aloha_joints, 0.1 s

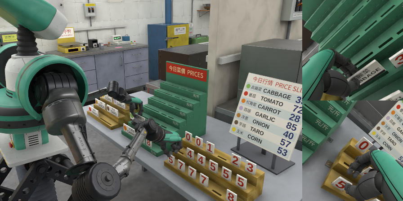R joints -6 49 -12 125 12 -56 43, 452 -260 83, 21 0 -98, 98 -2 21, 18, tips 15 30 124, 23 63 125, 6 63 125, -10 40 66, -21 39 59. L joints 33 25 -45 108 4 -80 46, 527 80 116, 13 5 -99, -99 3 -13, 2, tips 15 -38 124, 24 -55 125, 6 -54 125, -10 -42 56, -22 -42 51. Torso joints 285. Base. Camera -191 -930 662, 59 73 -35, 77 -64 -3
[0.581, 0.428, -0.784, 1.877, 0.074, -1.398, 0.800, 0.02, 0.015, -0.038, 0.124, 0.024, -0.055, 0.125, 0.006, -0.054, 0.125, -0.010, -0.042, 0.056, -0.022, -0.042, 0.051, -0.113, 0.850, -0.216, 2.181, 0.210, -0.971, 0.745, 0.19, 0.015, 0.030, 0.124, 0.023, 0.063, 0.125, 0.006, 0.063, 0.125, -0.010, 0.040, 0.066, -0.021, 0.039, 0.059, 0.285, 0.000, 0.000, 0.000]

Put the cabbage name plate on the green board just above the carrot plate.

[0.582, 0.428, -0.784, 1.878, 0.074, -1.400, 0.801, 0.00, 0.016, -0.048, 0.121, 0.023, -0.050, 0.123, 0.006, -0.049, 0.123, -0.011, -0.042, 0.056, -0.021, -0.042, 0.051, -0.113, 0.848, -0.218, 2.178, 0.208, -0.968, 0.745, 0.18, 0.015, 0.030, 0.124, 0.023, 0.063, 0.125, 0.006, 0.063, 0.125, -0.010, 0.040, 0.065, -0.021, 0.039, 0.059, 0.285, 0.000, 0.000, 0.000]
